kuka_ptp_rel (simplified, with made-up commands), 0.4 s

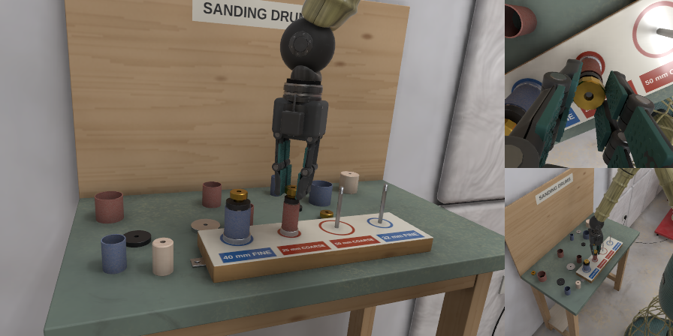R joints 148 12 5 126 -29 -25 93, 591 -236 983, 0 1 -100, -93 -37 -1, 25. Torso joints 673. Camera 198 245 1180, 69 -67 -27, -68 -73 5

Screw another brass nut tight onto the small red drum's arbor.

PTP_REL {A1 0.36, A2 -8.01, A3 -4.75, A4 0.02, A5 21.64, A6 2.52, A7 27.03}
GRIP(15.8)
